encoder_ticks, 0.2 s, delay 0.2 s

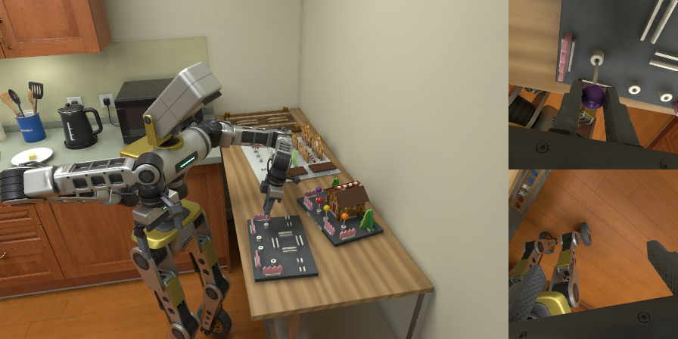R joints 8 121 17 122 -50 93 -144, 288 -319 302, 0 0 -100, 0 -100 0, 110. L joints 70 46 -69 117 -85 99 106, 337 144 106, -23 -13 -97, 59 -81 -3, 23. Torso joints 470. Base. Camera 851 -803 914, -44 74 -51, 87 49 -3
2144,3427,2238,3440,1476,3105,406,110,2842,2576,1260,3384,1085,3177,3258,23,470,0,0,2048

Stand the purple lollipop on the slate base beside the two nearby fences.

2144,3427,2237,3440,1476,3105,407,110,2838,2579,1261,3390,1083,3172,3254,19,470,0,0,2048
